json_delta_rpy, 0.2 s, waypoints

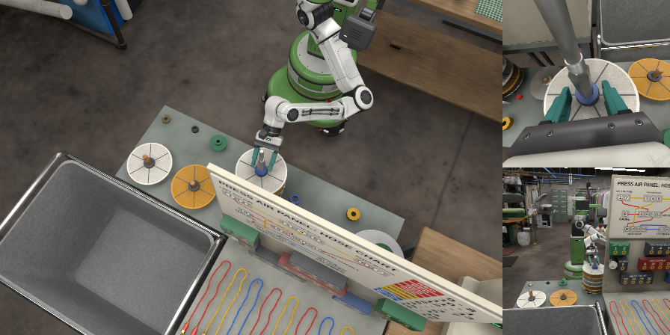R 895 53 241, 78 10 -61, 13 -99 0, 57. Base. Camera 1382 263 1548, -33 -17 -93, -44 90 -1

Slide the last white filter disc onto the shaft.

{"arm": {"position": {"x": -27.3, "y": -19.1, "z": 15.0}, "rotation": {"roll": 0.0, "pitch": 0.0, "yaw": -0.5}}, "base": {"forward": -0.1, "left": 0.0, "turn_left": 0.0}}
